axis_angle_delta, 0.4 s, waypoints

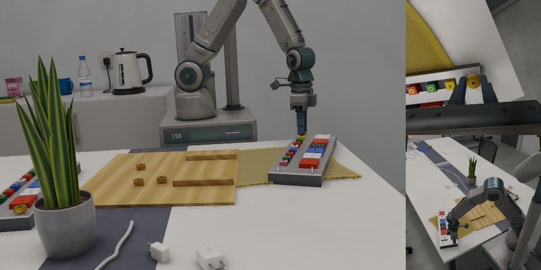R 309 351 52, 0 0 -100, -91 41 0, 26. Base. Camera 1643 87 355, -97 -4 -22, -3 100 -7

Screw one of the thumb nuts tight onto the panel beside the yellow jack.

position: 0.0 0.0 0.0; rotation: -0.01 0.00 -1.00 11.0; gripper: 4.0
base: 0.0 0.0 0.0
